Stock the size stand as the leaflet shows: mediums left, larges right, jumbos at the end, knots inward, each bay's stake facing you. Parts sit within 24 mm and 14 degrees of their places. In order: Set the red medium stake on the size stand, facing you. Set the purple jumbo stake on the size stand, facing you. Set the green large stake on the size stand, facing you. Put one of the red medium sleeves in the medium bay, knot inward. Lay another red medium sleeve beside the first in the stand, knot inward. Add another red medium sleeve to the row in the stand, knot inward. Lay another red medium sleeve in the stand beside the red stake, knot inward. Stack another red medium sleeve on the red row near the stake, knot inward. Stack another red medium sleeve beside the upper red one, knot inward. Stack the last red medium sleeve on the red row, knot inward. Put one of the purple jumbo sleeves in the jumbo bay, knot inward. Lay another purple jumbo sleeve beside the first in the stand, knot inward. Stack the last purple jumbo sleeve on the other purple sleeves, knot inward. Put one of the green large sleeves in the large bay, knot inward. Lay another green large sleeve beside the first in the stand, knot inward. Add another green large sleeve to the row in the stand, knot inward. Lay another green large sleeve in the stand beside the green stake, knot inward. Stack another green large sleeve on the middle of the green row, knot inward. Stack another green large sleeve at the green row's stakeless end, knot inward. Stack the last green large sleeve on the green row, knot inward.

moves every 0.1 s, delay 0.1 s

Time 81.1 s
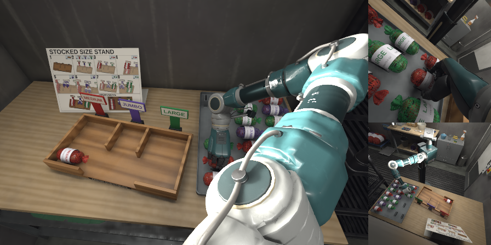C548 R529649342500600500492500400033t515513624i515579625m506544573r490540565l479539559e573545331 E445548

Rt501518498i501481497m500500497r500500497l501500497
Rt501518497i502481497m500500497r500500497
Rt501519497m500500497r500500497l500500498
R499494499m500500497r500500497l500500498
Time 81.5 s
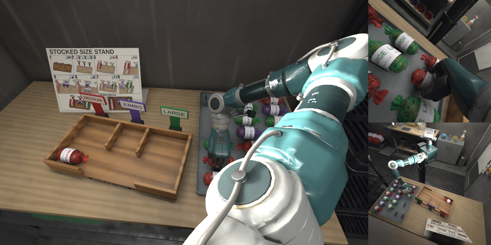C548 R529649342500600500492500400032t515513624i515578625m506544569r490540561l479539555e573545331 E445548

R499487499
R499476499500502500500m500500497r500501497l500501498
R498466500501505500500
R494455504502511500500m500501497e516489482
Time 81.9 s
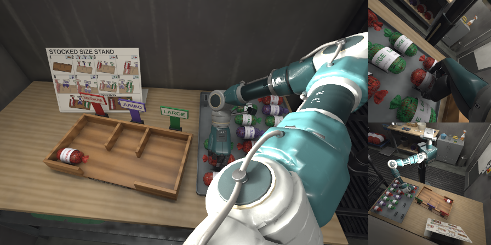C548 R529643342500600500491500400032t515514624i515578626m506544565r490540558l479540553e576542328 E445548

R489448509503517499500r500501499l500501499
R483444514504526499500
R480444518505533498500
R475444522505539498500r499501499l500501499
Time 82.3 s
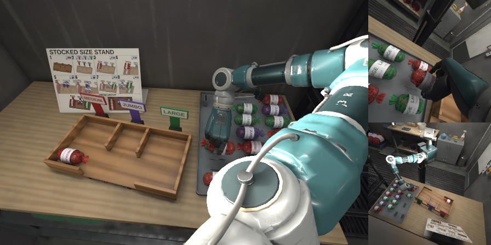C548 R524622347502600504463505407033t515514624i515578626m506545563r490541557l478541551e583537319 E445548

R472447524505542497500
R467454526505543496500
R463463527505543495500
R456475530504543494500
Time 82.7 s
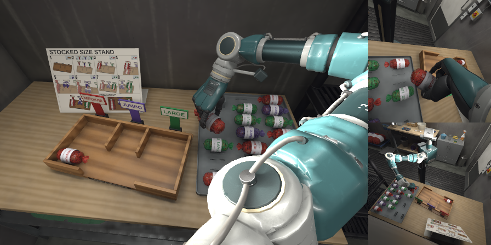C548 R513602358511599507419513443033t515514624i515578626m506545563r490542556l478542551e583534318 E445548

R450485532503543494500
R445494533502543494500
R442499532502543494500
R439501528501542494500
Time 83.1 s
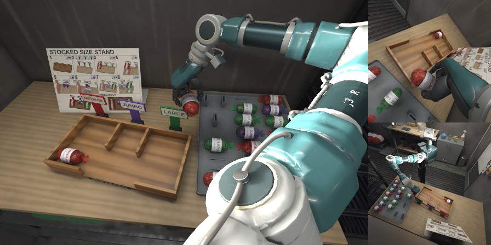C548 R494596371522598500402522498033t515514624i515578626m506545563r490542556l478542551e572540331 E445548

R437501524500541495500
R435501519499540495500
R434501514499539495500e425548532
R433500507498537495500e422534524
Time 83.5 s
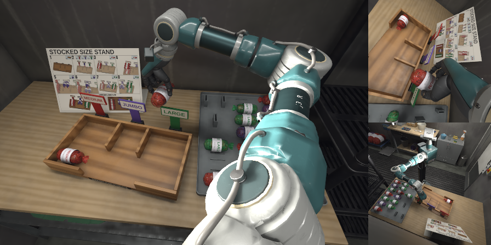C548 R469597380525595483418530550033t515514624i515578626m506545563r490542556l478542551e548562346 E445548

R433499502498535495500e420521517
R433500495497534496500
R434501490498532497500
R437505485498530497500
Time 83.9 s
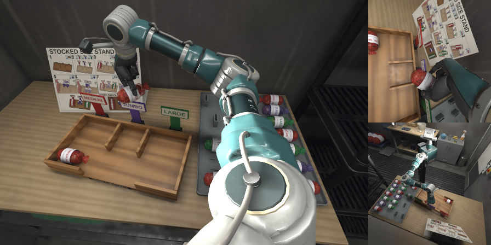C548 R442596380518593467453537580033t515514624i515578626m506545563r490542556l478542551e517568351 E445548

R440510482497528498500
R444518479497525499500
R448525478498523499500
R453534475498521500500
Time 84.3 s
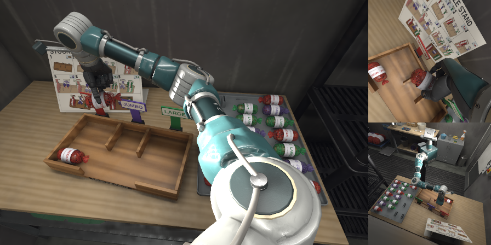C548 R418602373506591458487542590033t515514624i515578626m506545563r490542556l478542551e493571347 E445548

R456540474498519500500
R460543474498516500500e464514479
R464541477499515500500e466510479
R471534481499512501500
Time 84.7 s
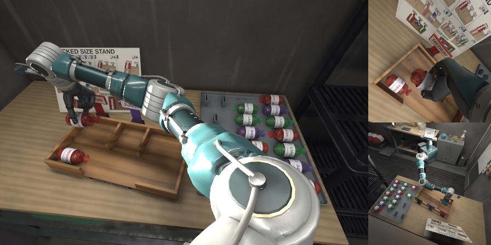C548 R400618364496589454510546588033t515514624i515578626m506545563r490542556l478542551e478577339 E445548

R478527485500509501500
R487519490500506501500
R494512494
R499504498
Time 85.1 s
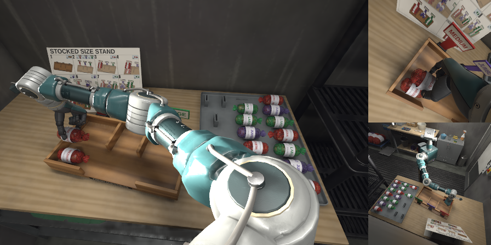C548 R391629359489588454520547586033t515514624i515578626m506545563r490542556l478542551e472580334 E445548

R500500498
hold
hold
hold
hold
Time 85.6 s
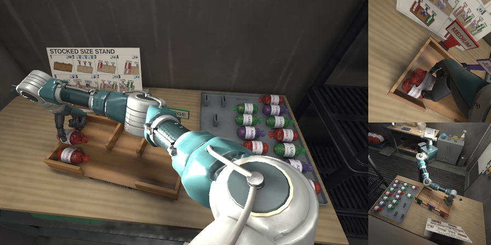C548 R391630359489588454520547586033t515514624i515578626m506545563r490542556l478542551e472580334 E445548

R502498498
hold
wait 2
R501504498
R502510499
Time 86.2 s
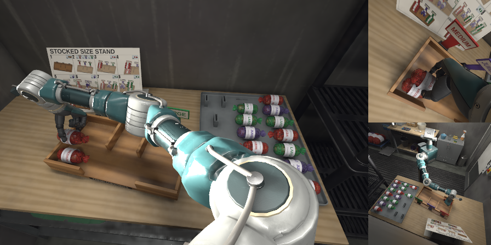C548 R391630359489588454520547586033t515514624i515578626m506545563r490542556l478542551e472580334 E445548

R502518499500500499500
R502521499
R501522498
R501520499
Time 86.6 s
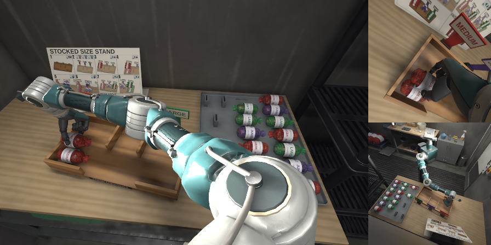C548 R392637359490588454521547586033t515514624i515578626m506545563r490542556l478542551e472583333 E445548

R501517498
R501512498t500514499i501486498r500501500
R501506498t500505500i500495500
R501503498t500499500i500501500r500499500
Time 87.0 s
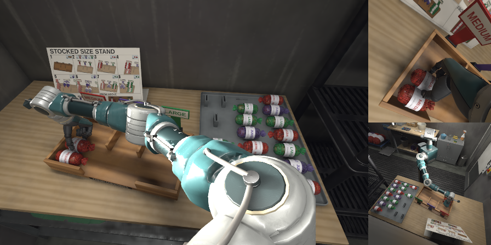C548 R392644359490588454521547586033t515513625i515578626m506545563r490542556l478542551e472585331 E445548

R500501498t500499500i500501500r500499500
Rt500498500i500501500
Rt500497500i500501500
Rt501495500i501502500
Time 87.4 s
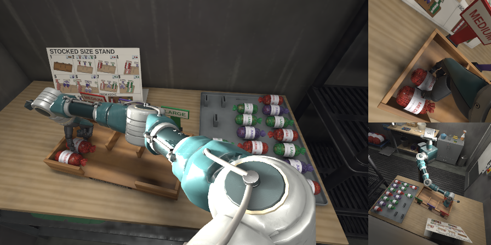C548 R392645359490588454521547586035t514513624i515581626m506545563r490542556l478542551e471586331 E445548

Ri501502500
Rt501494500
Rt501494500
Rt501493500
R501499498t501492500
R501494500
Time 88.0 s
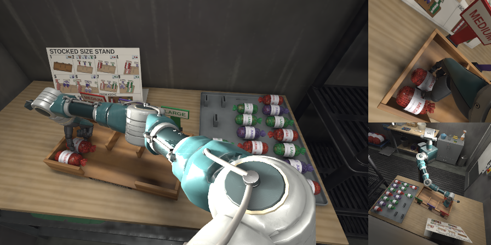C548 R392645359490588454521547586038t514512624i516583626m506545563r490542556l478542551e471585331 E445548

R502488502t501492500
R505479505
R510470508500499500500t500501500i499500500m500499511r500499510l501497509
R516459509500498500500t500509500i500494500m500499510r500499509l501497508
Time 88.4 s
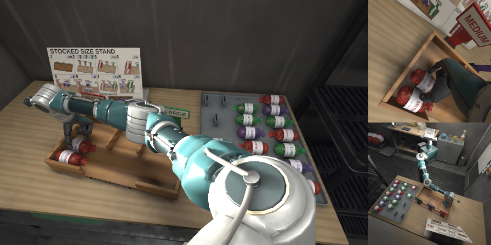C548 R393639361490588454521547586046t516504625i516583626m506545563r490541556l478542551e474583334 E445548

R522452508500497500500t500505500i500501500m500500509r500499508l501498507e521484520
R529449504501496500500t500505500i500497500m500500502r500500502l500500502
R535450501501494500500t500499500i500504500m500500501r500500501l500500501
R542457498501491499500
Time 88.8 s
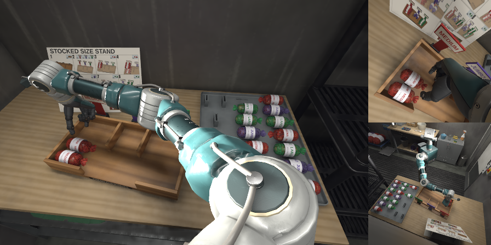C548 R403620364492589455516546587037t515510625i515581626m506544574r490540566l479539559e485578342 E445548

R548466497501488499500
R554478496501484499500
R559487497502480500500
R562494497502478500500
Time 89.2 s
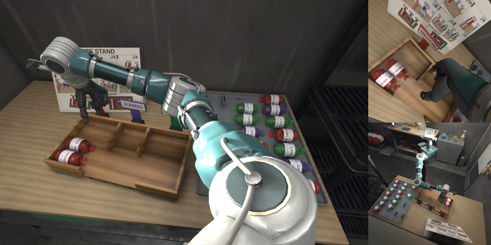C548 R423608363500590457500543590040t515509625i515584626m506544574r490540566l479539560e506577349 E445548

R564498496503476500500e571490506
R565499496503474500500e575483501
R566499496503472500500
R565499496503470501500
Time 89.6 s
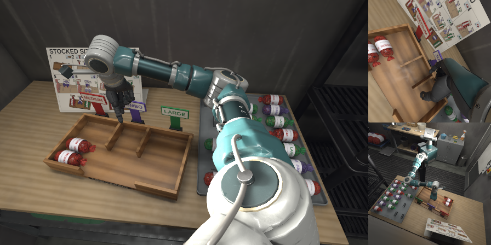C548 R449607362514592464469539587040t515509625i515584626m506544574r490540566l479539560e535571349 E445548

R565499495503467502500
R565499495503465503500
R566498495503464504500
R564498496503463504500e557425454
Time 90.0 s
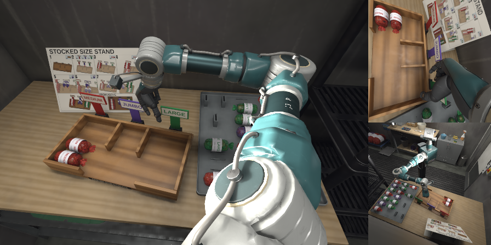C548 R475607361524594478431533565040t515509625i515584626m506544574r490540566l479539560e565547337 E445548

R562498496502464505500e543438452
R558499497501465505500e536464455
R556499498501465505500e533491460
R556500497500463506500e533516464
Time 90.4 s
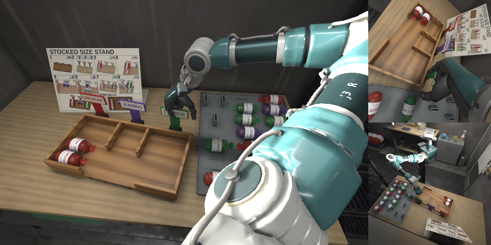C548 R500607361525597494407526525040t515509625i515584626m506544574r490540566l479539560e581531320 E445548

R558500496499460506500e528523469
R559501496498458506500
R558502496497457505500
R557508496497457504500
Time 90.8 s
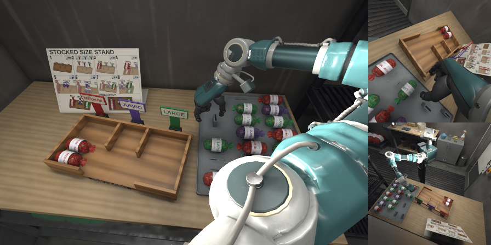C548 R523608360515599506406516472040t515509625i515584626m506544574r490540566l479539560e590538308 E445548

R555514498496458504500
R554523499495458503500
R552532499494458503500
R549538499494460502500
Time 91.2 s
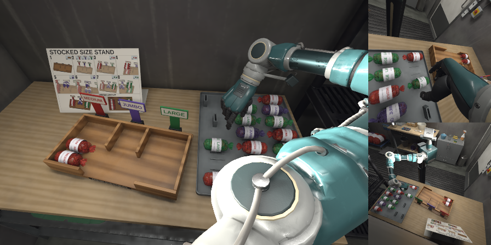C548 R544615359504600508436509424040t515509625i515584626m506544574r490540566l479539560e590541309 E445548

R545540499494463501500
R538537499495468499500
R529531499496474499500
R519523499498482499500
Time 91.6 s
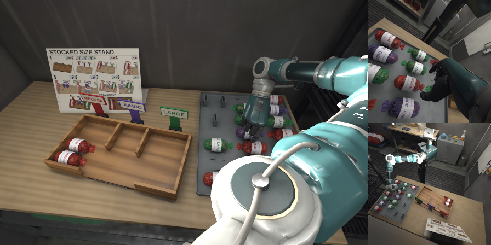C548 R561631359499600502478501403040t515509625i515584626m506544574r490540566l479539560e585543317 E445548

R510515500499490499500
R505507499
R501502499500498499500
hold
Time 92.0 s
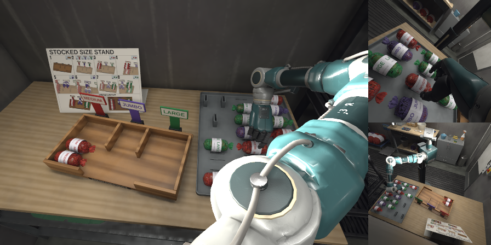C548 R566636358499600500490500400040t515509625i515584626m506544574r490540566l479539560e584544319 E445548

hold
hold
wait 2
R499500500
R498500500
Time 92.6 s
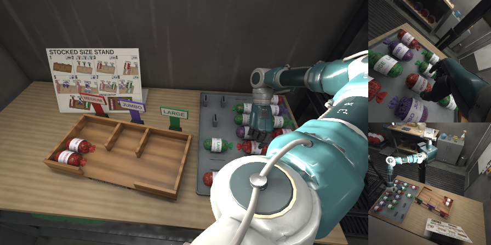C548 R566636359500600500491500400040t515509625i515584626m506544574r490540566l479539560e584544319 E445548

hold
hold
hold
R500507498
R500515498
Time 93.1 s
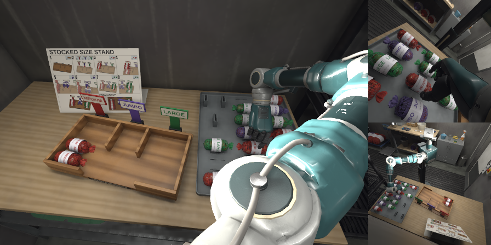C548 R565637359500600500491500400040t515509625i515584626m506544574r490540566l479539560e584544320 E445548

R500523498
R500525498
R500522498
R500515499t500502500i500499500
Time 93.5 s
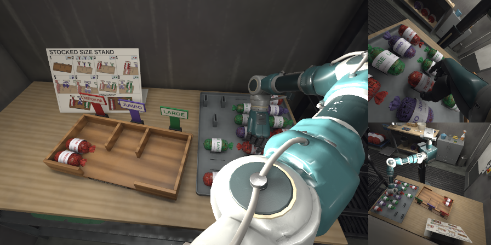C548 R566646358500600500491500400040t515509625i515584626m506544574r490540566l479539560e580547324 E445548

R499508499t500505500i500497500
R499504499
R499501498500499500500t500504500i500497500
Rt500503500i500496500
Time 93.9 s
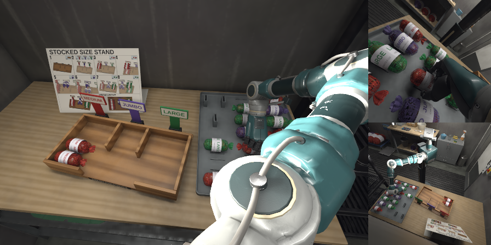C548 R566650358500600500491500400035t515513625i515582626m506544574r490540566l479539560e579548325 E445548

Rt500498500
Rt500502499
Rt500510499i500491499m500500498r500500498l500501498
Rt501518498i501485498m500500497r500500497l501500497
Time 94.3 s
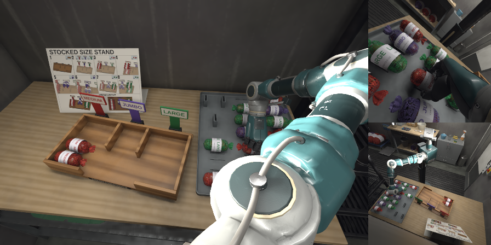C548 R565650358500600500492500400034t515512624i515580626m506544574r490540566l479539560e579548325 E445548

Rt501518498i501484497m500500497r500500497l501501497
Rt501519497i502482497m500500497r500500497l501501497
Rm500500497r500500497
R500494499i502482497m500500497r500500497l500500498
